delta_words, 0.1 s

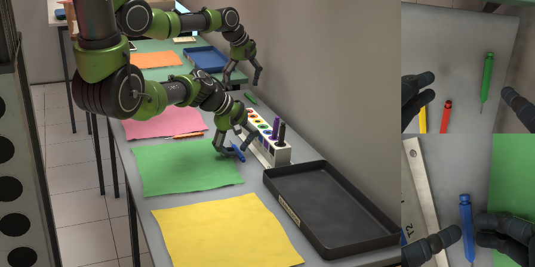R 103 621 1093, 22 97 6, -94 23 -25, 13, tips 0 -15 129, 12 14 131, -12 14 131. L 141 569 1482, 0 100 -1, 95 0 32, 80, tips 0 49 145, 12 -48 147, -12 -48 146. Base. Camera 634, 0 46 89, 100 0 0

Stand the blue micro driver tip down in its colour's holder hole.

R right 1 down 7 open 1t500500500i500500500m500500500 L open 1t500500500i500500500m500500500 B500500500
